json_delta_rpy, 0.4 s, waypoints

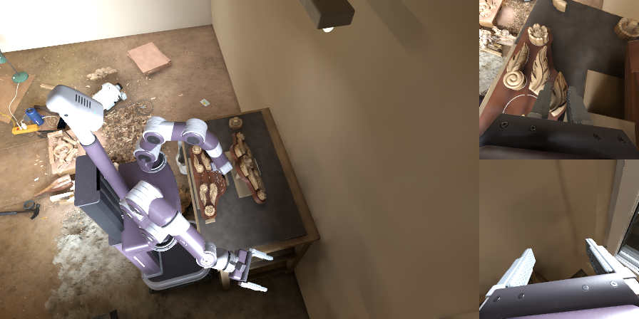R 413 -466 1196, 82 -39 -41, -47 -87 -11, 94. L 369 210 893, -7 62 -78, 99 12 0, 30. Base. Camera 252 -675 2302, 15 52 -84, 97 -25 1

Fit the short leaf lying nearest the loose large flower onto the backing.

{"right": {"position": {"x": 0.4, "y": -0.3, "z": -0.2}}, "left": {"position": {"x": 0.3, "y": 0.2, "z": -3.8}, "grip": 0.00}, "base": {"forward": -0.1, "left": 0.0, "turn_left": 0.0}}
